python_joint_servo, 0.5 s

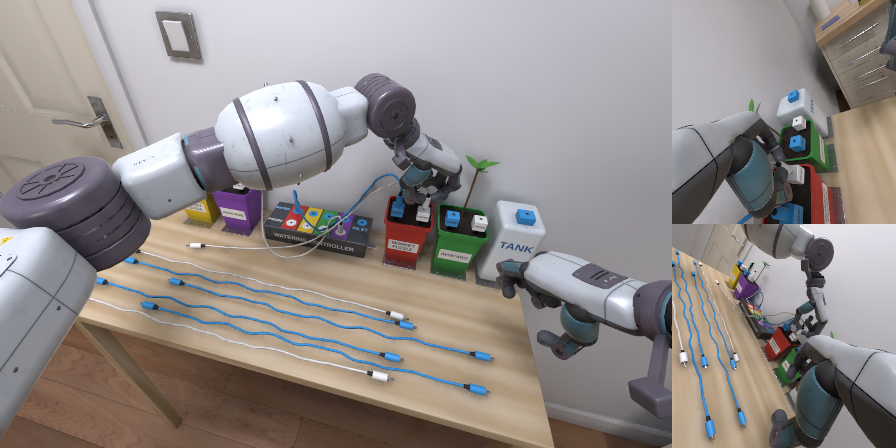R joints 111 73 -63 128 72 -59 19, 675 -247 170, 24 0 -97, 78 59 19, 35, tips 23 20 140, 23 96 141, 9 54 92. L joints 129 21 -82 75 89 -59 -10, 912 -83 185, 15 1 -99, -47 88 -6, 0, tips 23 -45 133, 27 -73 134, 9 -56 79. Torso joints 285. Base. Camera 334 -27 578, 74 18 -65, 25 -97 2
right.servo_j([1.936, 1.279, -1.092, 2.235, 1.262, -1.034, 0.328])
right.gripper.move(0.035)
right.move_thumb(0.023, 0.020, 0.140)
right.move_index(0.023, 0.096, 0.141)
right.move_middle(0.009, 0.054, 0.092)
left.servo_j([2.255, 0.375, -1.427, 1.303, 1.560, -1.027, -0.183])
left.gripper.move(0.000)
left.move_thumb(0.023, -0.045, 0.133)
left.move_index(0.027, -0.073, 0.134)
left.move_middle(0.009, -0.056, 0.079)
torso.move(0.285)
base.move(0.000, 0.000, 0.000)

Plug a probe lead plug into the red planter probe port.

right.servo_j([1.936, 1.277, -1.093, 2.231, 1.263, -1.033, 0.325])
left.servo_j([2.227, 0.376, -1.437, 1.308, 1.541, -1.004, -0.182])
left.move_thumb(0.027, -0.067, 0.120)
left.move_index(0.031, -0.053, 0.122)
left.move_middle(0.009, -0.055, 0.079)
